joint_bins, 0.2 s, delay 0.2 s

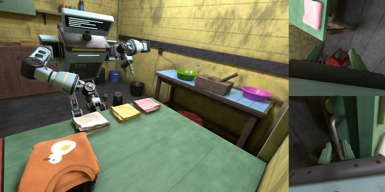R joints 117 30 -107 92 27 -58 2, 691 -145 708, 77 0 -64, 64 -1 77, 29. L joints 144 44 -96 126 70 -82 -7, 533 163 910, 58 -1 -82, -82 1 -58, 68. Torso joints 271. Base. Camera 1351 -446 1203, -66 63 -41, 65 75 12

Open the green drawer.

126 126 128 123 128 131 127 68 128 128 128 128 128 128 128 159 128 128 128 128
